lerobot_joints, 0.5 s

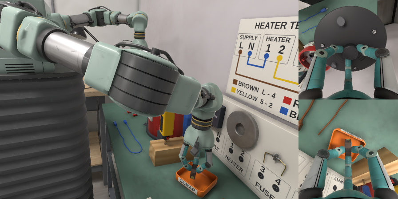R joints 73 57 -94 88 -124 85 84, 495 -393 72, 0 0 -100, -24 97 0, 16, tips 0 -16 146, 14 7 146, -14 7 146. L joints 104 37 -101 99 -112 104 128, 511 189 288, 0 0 -100, -18 98 0, 36, tips 0 32 146, 19 -11 145, -21 -12 145. Torso joints 465. Base. Camera 149 -770 481, 39 85 -35, 92 -40 5
{"right_j1.pos": 73.2, "right_j2.pos": 57.4, "right_j3.pos": -94.1, "right_j4.pos": 88.3, "right_j5.pos": -123.8, "right_j6.pos": 84.6, "right_j7.pos": 84.3, "right_grip.pos": 11, "right_thumb_x.pos": 0.0, "right_thumb_y.pos": -16.3, "right_thumb_z.pos": 146.5, "right_index_x.pos": 14.2, "right_index_y.pos": 7.3, "right_index_z.pos": 146.4, "right_middle_x.pos": -13.9, "right_middle_y.pos": 7.3, "right_middle_z.pos": 145.9, "left_j1.pos": 104.3, "left_j2.pos": 37.4, "left_j3.pos": -101.3, "left_j4.pos": 98.7, "left_j5.pos": -111.8, "left_j6.pos": 103.7, "left_j7.pos": 127.6, "left_grip.pos": 26, "left_thumb_x.pos": 0.0, "left_thumb_y.pos": 32.2, "left_thumb_z.pos": 145.6, "left_index_x.pos": 19.1, "left_index_y.pos": -10.9, "left_index_z.pos": 145.3, "left_middle_x.pos": -21.1, "left_middle_y.pos": -12.1, "left_middle_z.pos": 145.4, "t1.pos": 464.5, "forward.pos": 0.0, "left.pos": 0.0, "turn_left.pos": 0.0}

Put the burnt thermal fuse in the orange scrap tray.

{"right_j1.pos": 70.4, "right_j2.pos": 51.8, "right_j3.pos": -95.0, "right_j4.pos": 79.9, "right_j5.pos": -122.2, "right_j6.pos": 80.0, "right_j7.pos": 83.8, "right_grip.pos": 1, "right_thumb_x.pos": 0.0, "right_thumb_y.pos": -9.2, "right_thumb_z.pos": 143.3, "right_index_x.pos": 7.8, "right_index_y.pos": 2.1, "right_index_z.pos": 142.7, "right_middle_x.pos": -10.9, "right_middle_y.pos": 4.3, "right_middle_z.pos": 143.9, "left_j1.pos": 104.2, "left_j2.pos": 37.4, "left_j3.pos": -101.3, "left_j4.pos": 98.9, "left_j5.pos": -111.9, "left_j6.pos": 103.6, "left_j7.pos": 127.8, "left_grip.pos": 15, "left_thumb_x.pos": 0.0, "left_thumb_y.pos": 2.7, "left_thumb_z.pos": 132.2, "left_index_x.pos": -10.9, "left_index_y.pos": 10.2, "left_index_z.pos": 123.3, "left_middle_x.pos": 11.0, "left_middle_y.pos": 9.8, "left_middle_z.pos": 122.4, "t1.pos": 466.1, "forward.pos": 0.0, "left.pos": 0.0, "turn_left.pos": 0.0}
